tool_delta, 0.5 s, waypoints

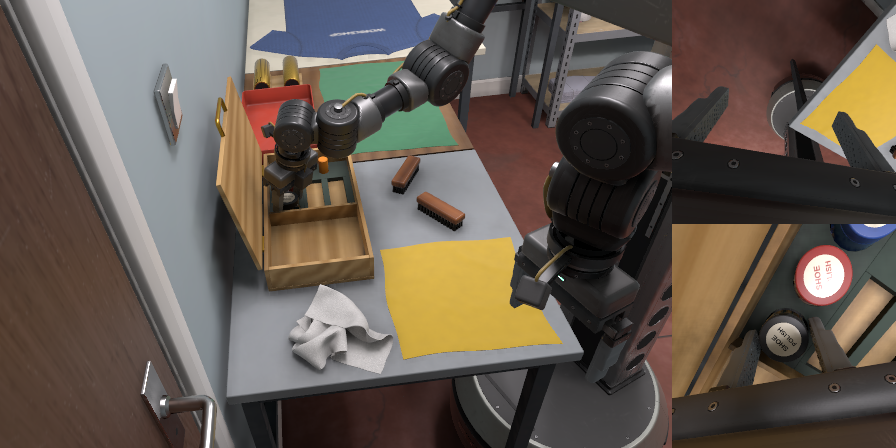R -148 709 894, -19 97 17, 63 -1 78, 52. L 220 518 385, 0 100 0, -46 0 89, 110. Camera 1553, -4 66 75, 100 6 0

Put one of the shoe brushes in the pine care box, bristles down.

R486523433502498503500 L500500500
